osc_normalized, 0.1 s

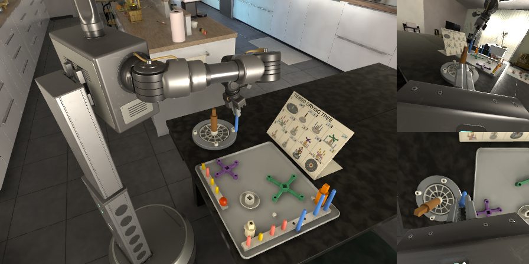R 543 -220 1034, 26 -4 -97, -14 -99 0, 12. L 482 209 988, 30 -95 0, -95 -30 0, 0. Base. Camera -272 -827 1753, 52 57 -64, 71 -70 -5

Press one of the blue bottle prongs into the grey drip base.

[0.044, 0.141, -0.002, -0.004, -0.012, 0.037, 1.00, 0.000, 0.000, 0.000, 0.000, 0.000, 0.000, 0.99, 0.000, 0.000, 0.000]
